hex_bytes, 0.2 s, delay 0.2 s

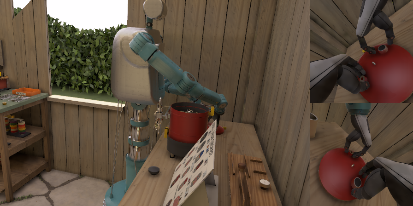R 422 556 1492, 0 100 0, 31 0 95, 45, tips 15 17 125, 21 77 125, 4 77 125. L 368 564 1597, 0 100 0, -99 0 -11, 23, tips 15 -28 124, 22 -65 125, 4 -68 125. Base. Camera 1401, 2 27 96, 100 -6 0

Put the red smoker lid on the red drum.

8057FF8088008008009BF80B85D8008017BF8007FF7B98017FE7FC80A8027FF7EDCEA8037C280280283B800800843800800800800
